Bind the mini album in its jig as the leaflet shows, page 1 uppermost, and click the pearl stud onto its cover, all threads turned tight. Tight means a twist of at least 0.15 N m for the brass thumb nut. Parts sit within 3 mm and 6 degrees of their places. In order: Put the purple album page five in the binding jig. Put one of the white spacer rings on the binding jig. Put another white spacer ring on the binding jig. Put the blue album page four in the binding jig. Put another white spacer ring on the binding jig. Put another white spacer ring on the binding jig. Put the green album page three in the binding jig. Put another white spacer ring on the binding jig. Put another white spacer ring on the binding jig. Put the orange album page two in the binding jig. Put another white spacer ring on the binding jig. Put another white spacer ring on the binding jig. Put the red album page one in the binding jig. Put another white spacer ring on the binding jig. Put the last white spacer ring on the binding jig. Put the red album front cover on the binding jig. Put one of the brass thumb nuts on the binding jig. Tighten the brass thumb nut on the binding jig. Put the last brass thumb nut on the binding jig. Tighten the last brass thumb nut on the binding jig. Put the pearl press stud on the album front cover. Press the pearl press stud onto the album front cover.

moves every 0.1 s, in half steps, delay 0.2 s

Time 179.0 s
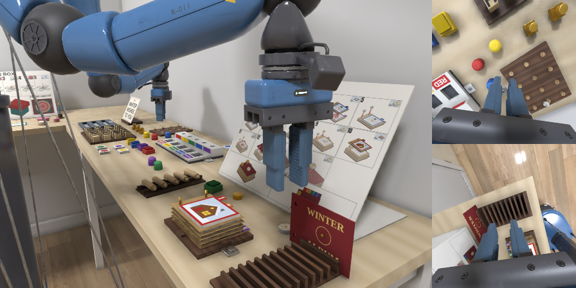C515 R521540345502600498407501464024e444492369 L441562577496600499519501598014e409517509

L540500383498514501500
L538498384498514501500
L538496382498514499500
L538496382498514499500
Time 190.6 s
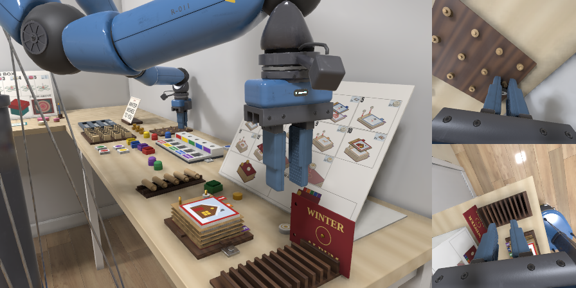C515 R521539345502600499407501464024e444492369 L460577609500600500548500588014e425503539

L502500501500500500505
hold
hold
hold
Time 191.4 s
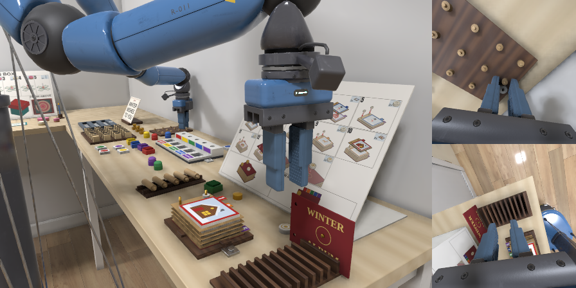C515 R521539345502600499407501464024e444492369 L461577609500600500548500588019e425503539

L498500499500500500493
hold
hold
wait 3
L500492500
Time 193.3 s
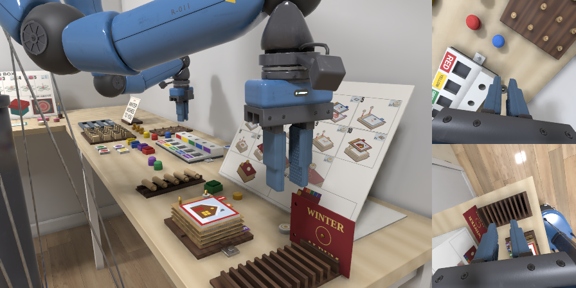C515 R521540345502600498407501464024e444492369 L465560565500600501558499581014e414516508

L513500370498508499500
L513498370498508499500
L510500372498508499500
L510500372498508499500
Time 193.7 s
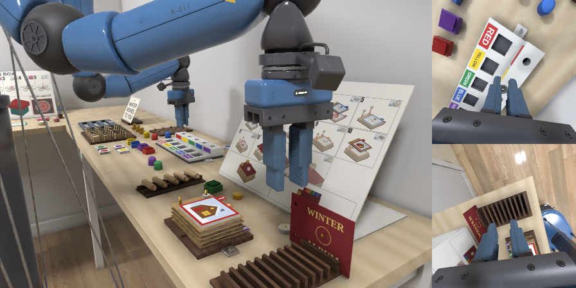C515 R521540345502600498407501464024e444492369 L467560537500600501563499578014e403518495

L512500372498510499500
L512500372498510499500
L512498372498508499500
L513498370498508501500
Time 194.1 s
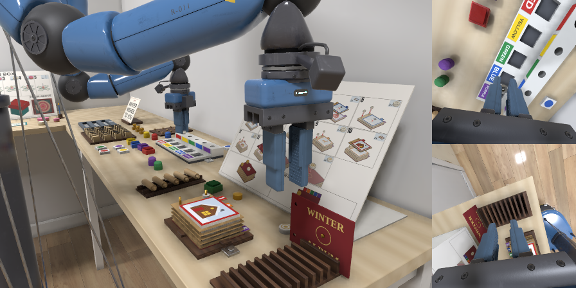C515 R521539345502600498407501464024e444492369 L470560509500600501568499573014e394518492

L513500370498510501500
L513500370498510499500
L512498372498508499500
L513498370498508499500
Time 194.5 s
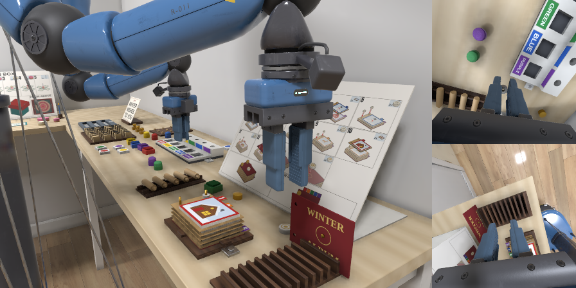C515 R521539345502600498407501464024e444492369 L472559480500600501573499568014e395518495

L511498368498508499500
L513498370498508501500
L513498370498508501500
L513498370498506499500
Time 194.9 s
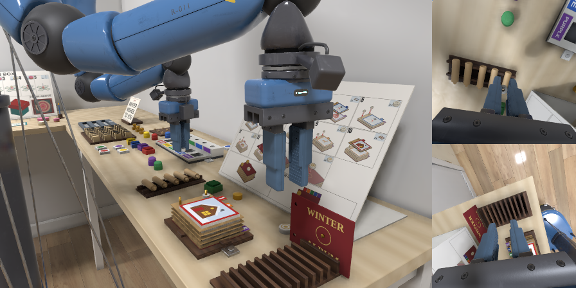C515 R521539345502600498407501464024e444492369 L475559452500600501577499564014e406518492

L511498368498506499500
L511500368498508499500
L513500370498508499500
L512502372498508499500
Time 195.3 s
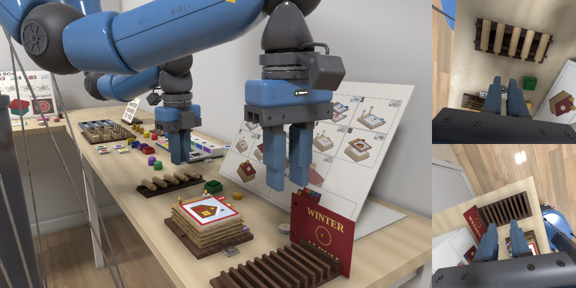C515 R521540345502600498407501464024e444492369 L477559424500600501580500560014e419515479

L511506376498510499500
L508508402498510499500
L504508445498508499500
L502508478
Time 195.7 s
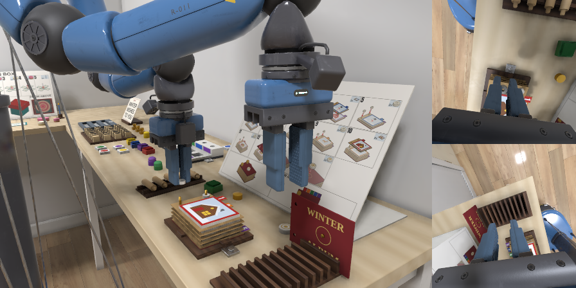C515 R521540345502600498407501464024e444492369 L480560397500600501584499554014e429508461

R499498502
hold
hold
hold
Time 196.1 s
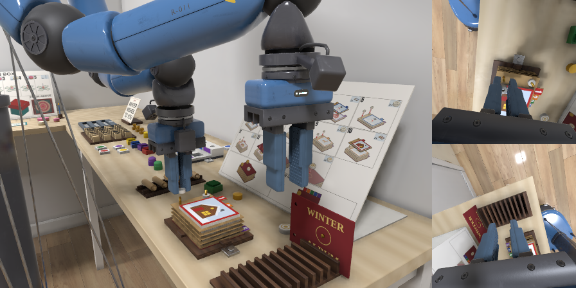C515 R521540345502600499407501464024e444492369 L480561393500600500586500552014e432504456

L497504503
L493508508
L493508508
L496508507
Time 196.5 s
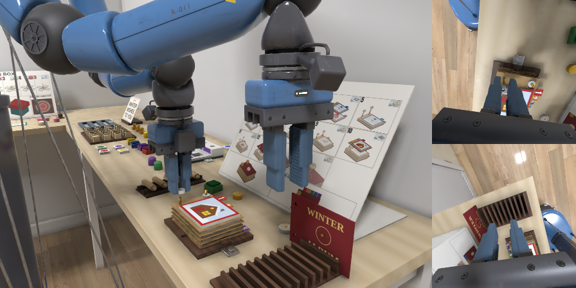C515 R521540345502600499407501464024e444492369 L480562393500600500586500552014e431505456

L496508505
L499508502
L500508500
L500508500
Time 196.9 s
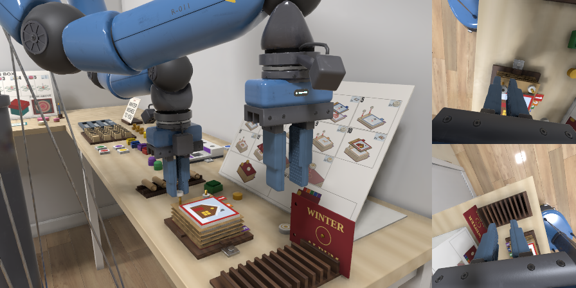C515 R521539345502600498407501464024e444492369 L479564395500600500585500552014e430506458

L500516500
L500522500
L500514500
L500504500
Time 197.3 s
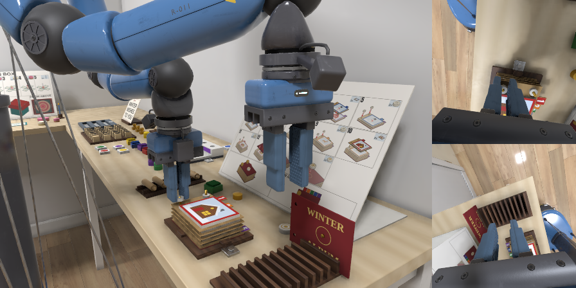C515 R521540345502600499407501464024e444492369 L479567395500600500585500552014e430506458

hold
hold
L498500499500500500504
hold
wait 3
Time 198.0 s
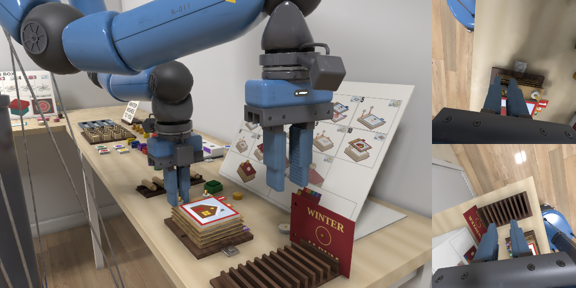C515 R521540345502600499407501464024e444492369 L479568395500600500585500552014e430506458

hold
L500496500
L500486500
L501472502501504498500
L506454514502518492500
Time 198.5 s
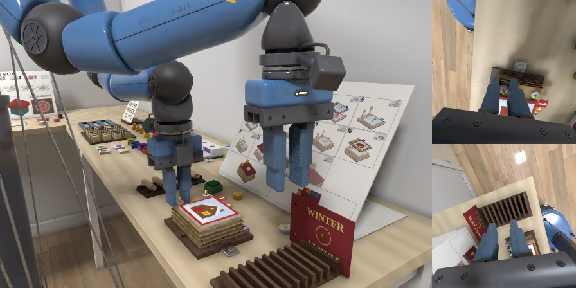C515 R521540345502600499407501464024e444492369 L479568395500600500585500552018e430506458

L512442529507532483500
L520448547512542479500
L524462559516548475500
L525470564520548475500
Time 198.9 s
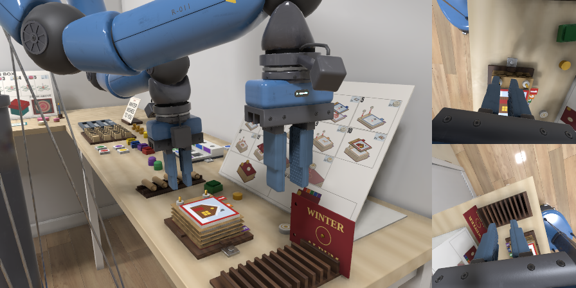C515 R521540345502600499407501464024e444492369 L481559398507600502591493540018e428507460

L526472560524548476500
L525472557525546478500
L524474553526542481500
L517480540521530485500
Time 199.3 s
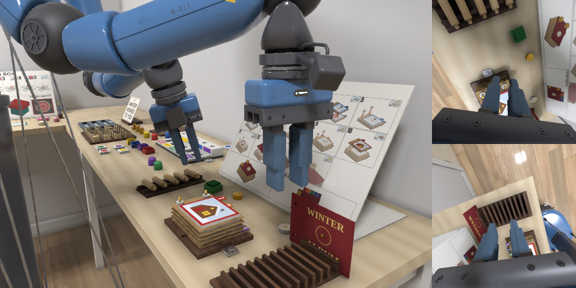C515 R521539345502600499407501464024e444492369 L486551411527596509596472502018e423512467

L511486526514518489500
L506492514508508494500
L501496502502502499500
hold
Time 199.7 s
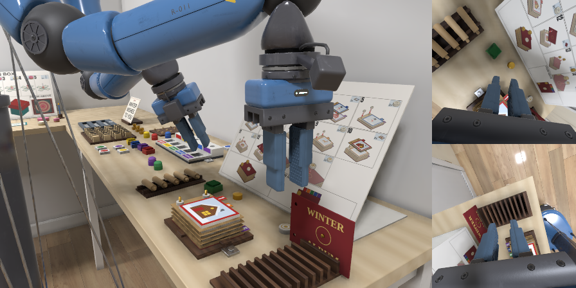C515 R521540345502600499407501464024e444492369 L490546420541590515589463475018e419514472

hold
B500500501
B503496511
L499500502 B508490527
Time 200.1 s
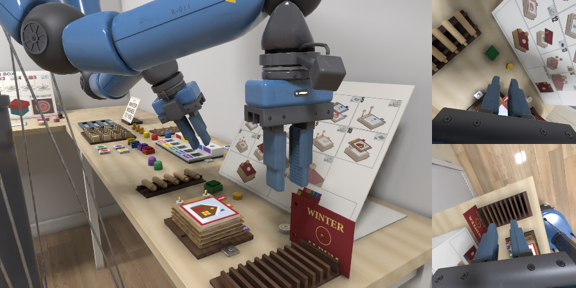C515 R521540345502600499407501464024e444492369 L491546420542589516589463473018e419514472

B512485539
B512485539
B508489526
hold
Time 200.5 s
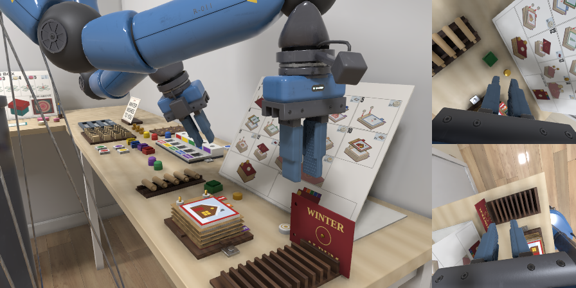C515 R529539352502600499409502458024e452492370 L494546425541589519591463480018e419514472

hold
hold
hold
hold
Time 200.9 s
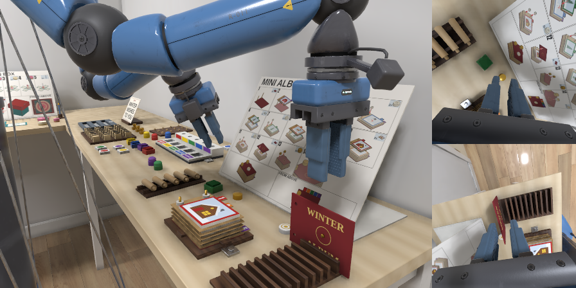C515 R537540355502600499411501454024e457492371 L498546426539590521592463484018e420514470

hold
hold
hold
hold
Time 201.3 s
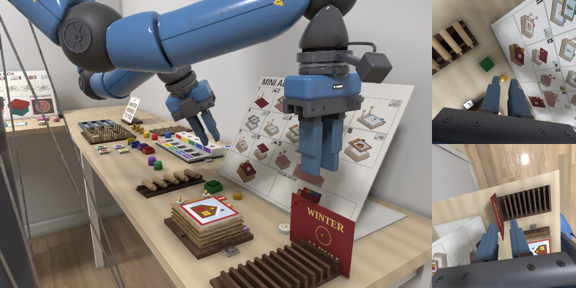C515 R535539356502600499411501454024e456492371 L496546428540589521591463484018e419514471

hold
R503498503493498497500 L498494510503506497500
R511502505485496494491 L501492518508512492500
R519508506481496490500 L502488531513522484500
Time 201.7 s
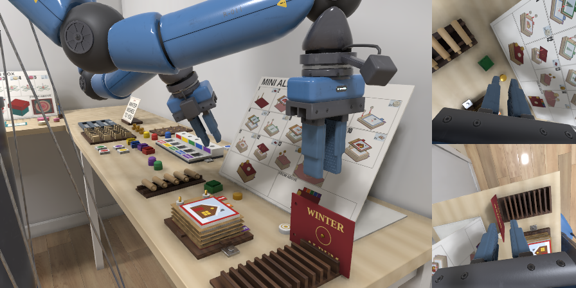C515 R535539356502600499411501454024e456492371 L497546427540589521592463484018e419514471

R521512507479494489500 L504480543520532478540
R514518504483496493500 L500476550525538478540
R506522500491498496500 L500474552527538477540
R501514498 L502476551528538475540
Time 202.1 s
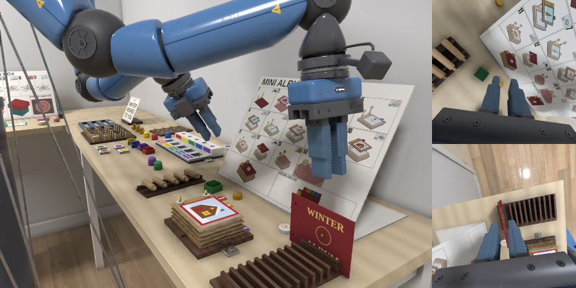C515 R539541357509599486413500450015e455494375 L497543434553582522583456466018e413516477

R499504497 L503476549528538475540
L501476548528536475540
L501476548528536475537
R500500500 L505478544527534477500
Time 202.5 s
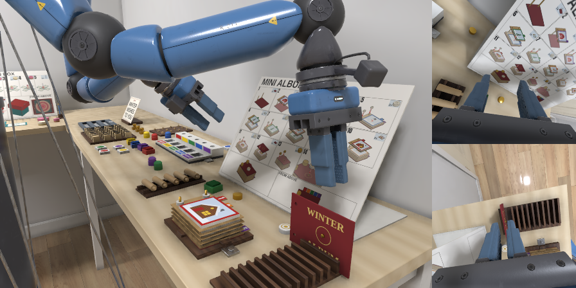C515 R540544357511598482414500450015e455495376 L497538445572566519559454434057e401518490

L508484534525530478500
L511494520517522485500
R500500500 L514502508510512491500
L511504500
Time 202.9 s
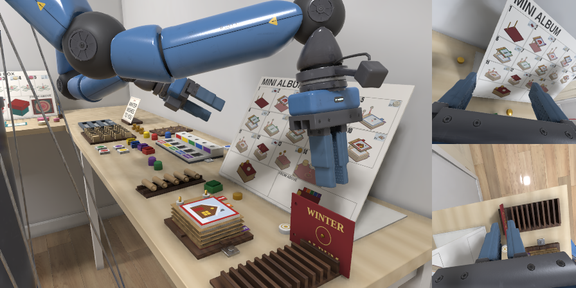C515 R540544357511598482414500450015e455494376 L499533454587549510532461413094e388517501

L504502500
hold
hold
R503510499
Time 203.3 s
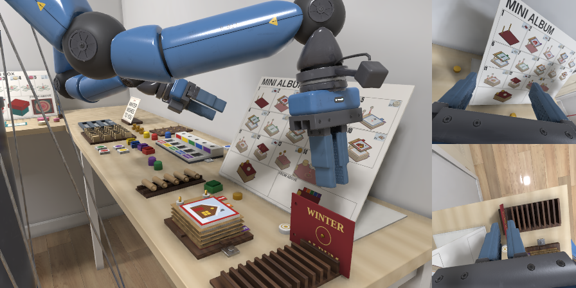C515 R540544357511598482414500450015e455494376 L501534455589546507525464410094e387516501

R506524496
R507532494
R508536492 L501500498
R506536492
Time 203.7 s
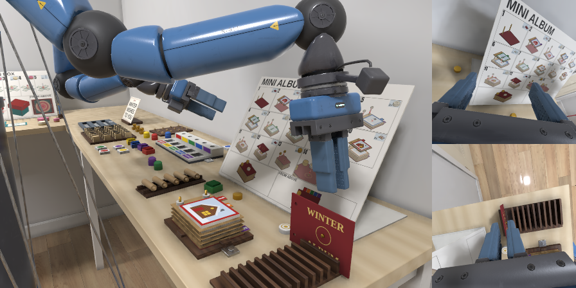C515 R541547356510598482414500450015e455494376 L500534456589545507525464410094e387516501

R503532493
R502530496
R502526496
R502518496
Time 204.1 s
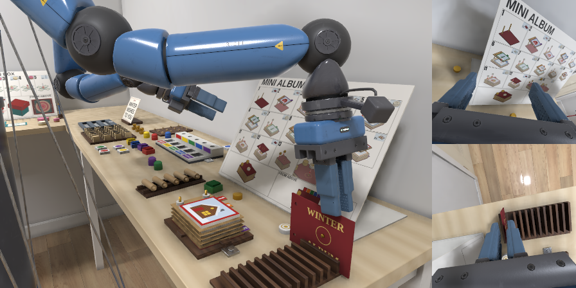C515 R542555355510598482414500450015e457493375 L501534455589546507525464410094e387516501

R503510497500500500485
hold
R500500500
hold
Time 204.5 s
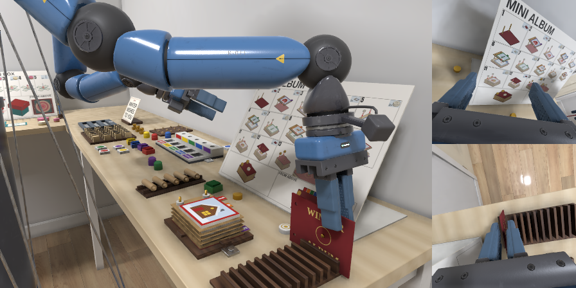C515 R542560354510598482414500450015e458491375 L501534456589546507525464410094e387516501

hold
hold
hold
R500494500
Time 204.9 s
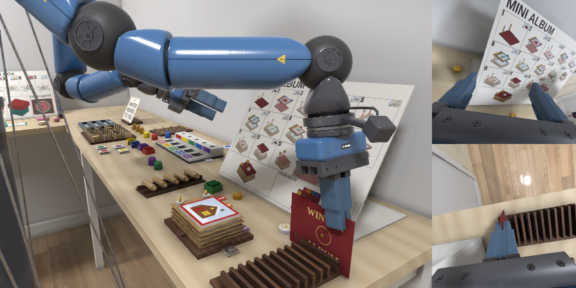C515 R542560354510598482414500450002e458491375 L501534456589546507525464410094e387516501

R500488500
R500480500
R499470502
R499456502
R498448504504500500500
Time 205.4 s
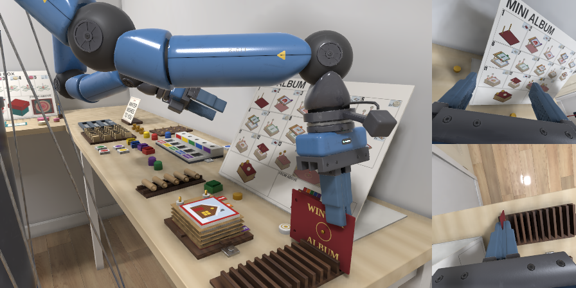C515 R543557354510598482414500450002e457492375 L501534455589546507525464410094e387516501

R490450524519508501500
R480460552533518505500
R465478587539522510500
R455496618543522512500
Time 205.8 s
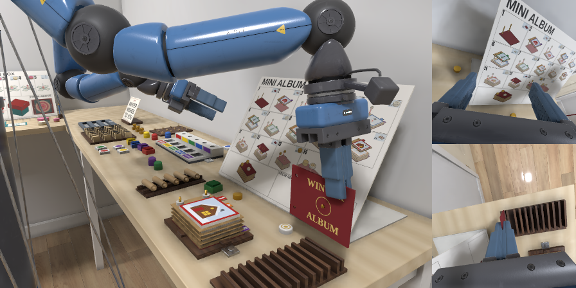C515 R542547356510599488412503452002e457493374 L501534456589546507525464410094e387516501

R449506630543522516500
R446508632543524521500
R449508630546524526500
R448508628547524528500
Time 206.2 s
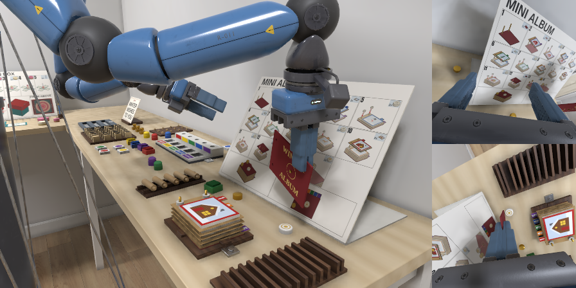C515 R533545380502599517405507469002e453496377 L501534455589546507526464410094e387516501

R448506628545522532500
R446506627541520537500
R446504627538518538500
R446502627535516536500
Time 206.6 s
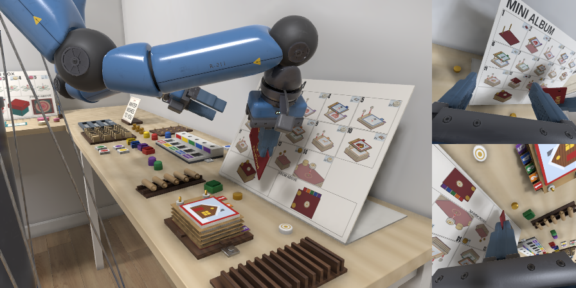C515 R521546408488586549401494487002e448500381 L501534455589546507525464410094e387516501

R444500617531514539500
R443496600529510538500
R456494564522508529500
R472494530514506519500
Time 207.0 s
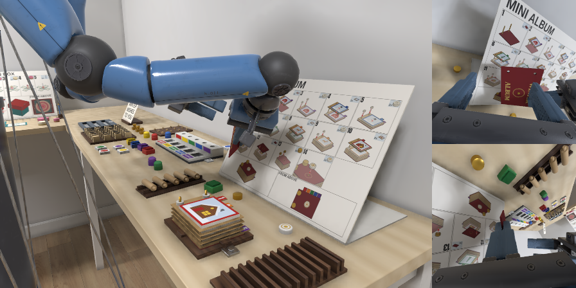C515 R509547435474565571405468494002e446502387 L501534456589546507526464410094e387516501

R487496510507502509500
R495500502
hold
hold
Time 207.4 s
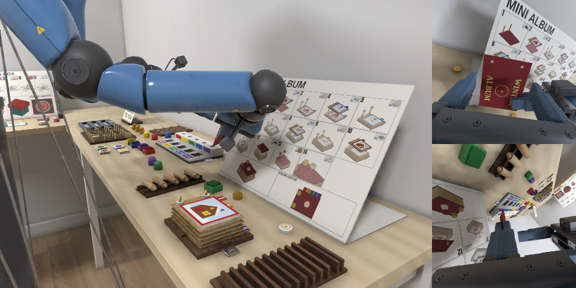C515 R503546444467552579411455493002e443503388 L501534455589546507525464410094e387516501

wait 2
R501500498
hold
R500500500
hold
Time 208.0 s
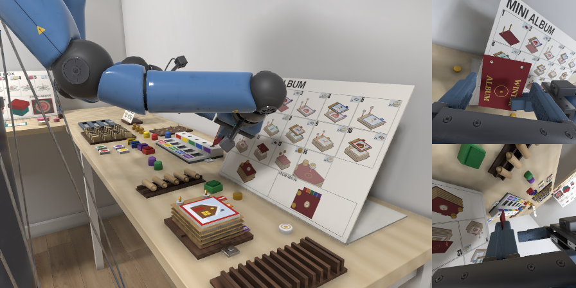C515 R503546444467552579411455493002e443503388 L501534456589546507525464410094e387516501

hold
L508502501
L515506500
L517508501
L517508501
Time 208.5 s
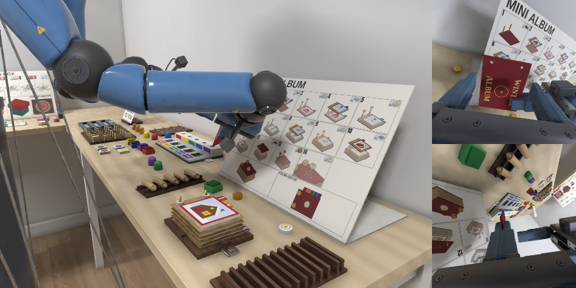C515 R503546444467552579411455493002e443503388 L501534456589546507525464410094e387516501

L513506501
L509504499
L509504499
L508504501
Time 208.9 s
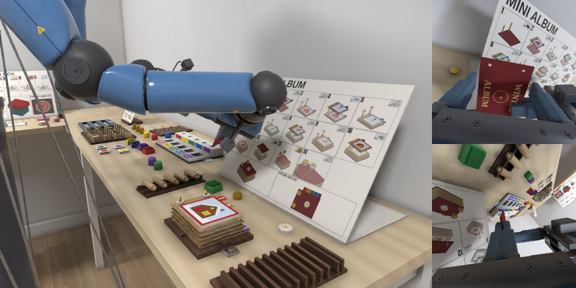C515 R503546444467552579411455493002e443503388 L505536456589546507526464410094e389517499

L508504501
L506504500502500501492
hold
hold
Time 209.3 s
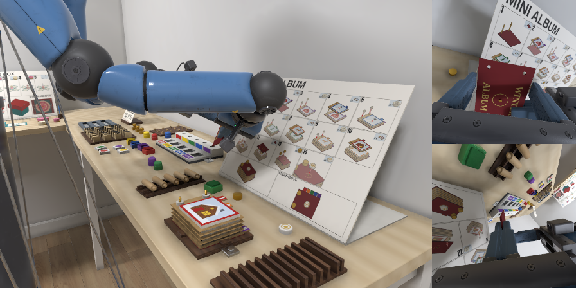C515 R503546444467552579411455493002e443503388 L507537456589546507525464410094e390517498

hold
hold
hold
R500500500500500500522
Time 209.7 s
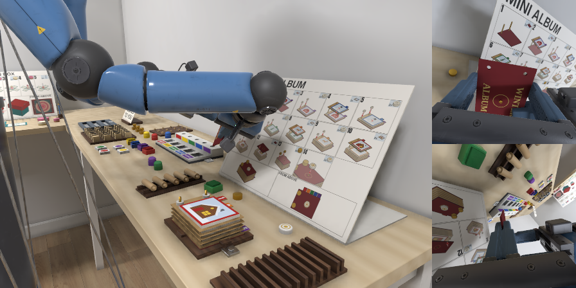C515 R503546444467552579411455493002e443503388 L507537456589546508526465410089e390517497

hold
hold
hold
hold
hold
